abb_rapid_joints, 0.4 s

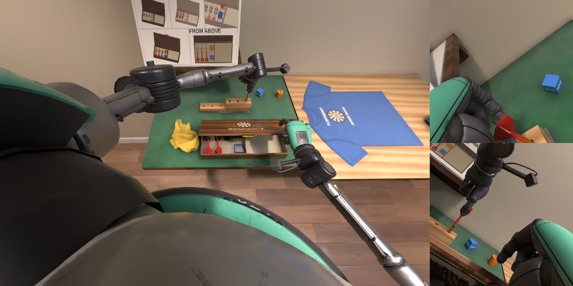R joints 8 40 -45 111 -30 -25 67, 473 -63 155, 56 27 -78, 71 33 62, 15, tips 15 26 125, 15 68 125, 6 43 74, -10 40 66, -21 39 60. L joints 63 14 -74 53 24 -62 75, 665 119 142, 10 0 -100, -91 -40 -9, 11, tips 15 -28 124, 15 -65 125, 7 -44 70, -10 -40 63, -22 -40 56. Torso joints 413. Base. Head 24 59. Camera 65 27 636, 46 21 -86, 41 -91 0
T_ROB_R: MoveAbsJ [8.1,40.2,-45.3,111.2,-29.8,-24.8,66.7], vmax, fine, tool0;
T_ROB_R: g_MoveTo 15.1;
T_ROB_R: Set_thumb [14.9,25.7,124.7];
T_ROB_R: Set_index [15.1,68.4,125.4];
T_ROB_R: Set_middle [6.3,43.4,74.5];
T_ROB_R: Set_ring [-9.7,39.9,66.3];
T_ROB_R: Set_little [-21.5,39.1,59.7];
T_ROB_L: MoveAbsJ [63.1,14.2,-74.4,53.1,23.6,-62.2,75.4], vmax, fine, tool0;
T_ROB_L: g_MoveTo 11.3;
T_ROB_L: Set_thumb [15.1,-28.4,124.5];
T_ROB_L: Set_index [15.4,-65.4,125.4];
T_ROB_L: Set_middle [6.7,-43.9,70.0];
T_ROB_L: Set_ring [-9.9,-40.3,63.2];
T_ROB_L: Set_little [-22.0,-39.9,56.5];
Set_torso [413.4];
Set_base [0.0,0.0,0.0];
Set_head [23.9,59.4];

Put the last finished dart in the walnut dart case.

T_ROB_R: MoveAbsJ [8.1,40.2,-45.3,111.1,-29.9,-24.7,66.8], vmax, fine, tool0;
T_ROB_R: g_MoveTo 13.7;
T_ROB_R: Set_thumb [14.9,26.7,123.7];
T_ROB_R: Set_index [14.9,68.7,125.3];
T_ROB_R: Set_middle [6.3,43.3,74.5];
T_ROB_R: Set_ring [-9.7,39.9,66.4];
T_ROB_R: Set_little [-20.5,39.1,59.7];
T_ROB_L: MoveAbsJ [56.6,25.1,-69.5,63.7,26.5,-46.2,83.3], vmax, fine, tool0;
T_ROB_L: g_MoveTo 11.1;
T_ROB_L: Set_thumb [15.3,-28.4,124.5];
T_ROB_L: Set_index [15.3,-64.8,125.3];
T_ROB_L: Set_middle [5.7,-44.0,72.5];
T_ROB_L: Set_ring [-9.9,-40.1,66.1];
T_ROB_L: Set_little [-20.9,-39.8,58.8];
Set_base [0.1,0.0,0.0];
Set_head [23.9,59.3];
